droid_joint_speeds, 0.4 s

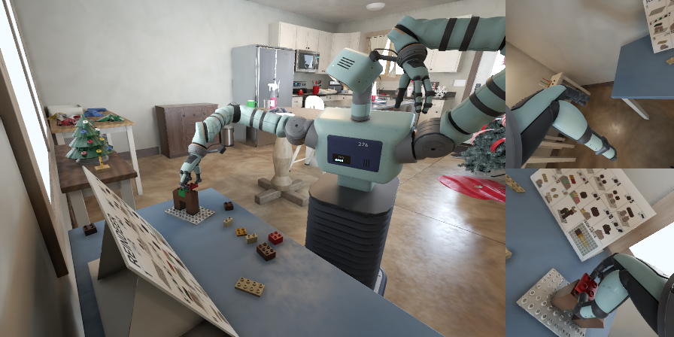R joints 57 103 -41 107 98 -55 43, 569 -419 847, 1 0 -100, 100 5 1, 17, tips 14 18 91, 14 58 91, 5 38 53. L joints 170 72 -82 123 -122 155 -129, 330 151 1136, 0 0 -100, -82 -57 0, 81, tips 13 10 103, 18 -89 104, 3 -90 105. Torso joints 103. Base. Camera 1060 188 1194, -77 -54 -34, -58 82 0

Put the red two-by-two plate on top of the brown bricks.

[-0.02, 0.00, -0.01, -0.03, 0.00, 0.04, -0.04, 0.98, 0.000, 0.000, 0.000, 0.000, 0.000, 0.000, 0.000, 0.000, 0.000, 0.00, 0.00, 0.00, 0.00, 0.00, 0.00, 0.00, 0.00, 0.000, 0.000, 0.000, 0.000, 0.000, 0.000, 0.000, 0.000, 0.000, 0.000, 0.000, 0.000, 0.000]
